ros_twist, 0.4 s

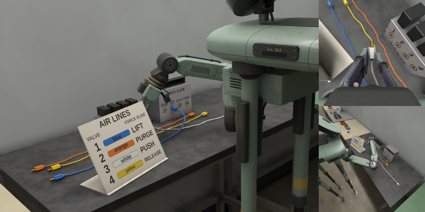R 652 124 108, 28 49 -82, 87 -49 0, 18. Base. Camera -536 954 593, 75 -60 -29, -64 -77 -7

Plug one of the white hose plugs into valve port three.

twist: {linear: {x: 0.011, y: -0.042, z: 0.017}, angular: {x: 0.08, y: -0.05, z: -0.97}}
gripper: {position: 0.000}
cmd_vel: {linear: {x: 0.000, y: 0.000}, angular: {z: 0.000}}
